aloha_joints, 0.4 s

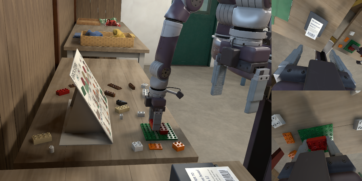R joints -26 43 63 62 0 12 22, 370 -38 43, 0 0 -100, 7 -100 0, 62. L joints 38 11 12 130 0 26 -18, 279 363 322, 0 0 -100, 35 -94 0, 94. Torso joints 802. Base. Camera 560 877 525, -11 -93 -35, -99 9 7
[0.671, 0.195, 0.216, 2.267, 0.002, 0.461, -0.311, 1.00, -0.452, 0.750, 1.101, 1.078, 0.002, 0.206, 0.381, 0.66, 0.802, 0.000, 0.000, 0.000]

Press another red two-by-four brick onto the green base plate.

[0.671, 0.195, 0.216, 2.267, 0.002, 0.461, -0.311, 1.00, -0.453, 0.808, 1.097, 1.042, 0.001, 0.185, 0.383, 0.56, 0.802, 0.000, 0.000, 0.000]
